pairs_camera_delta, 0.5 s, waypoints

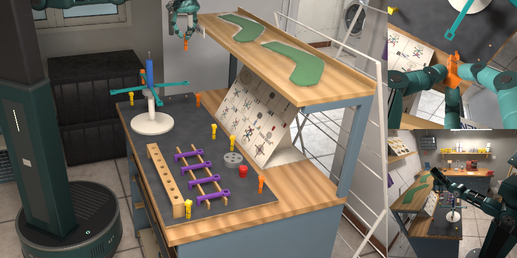R -31 -358 1506, -3 84 54, -34 -52 78, 17, tips 0 -16 152, 14 8 152, -16 9 152. Base. Camera 834, 1 -86 -51

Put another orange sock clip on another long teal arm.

position x=+0 y=+80 z=+48 grip=-15 thumb thumb_x=-1 thumb_y=+2 thumb_z=-1 index index_x=-10 index_y=-2 index_z=-5 middle middle_x=+12 middle_y=-3 middle_z=-5 | base forward=+0 left=+0 turn_left=+0.0
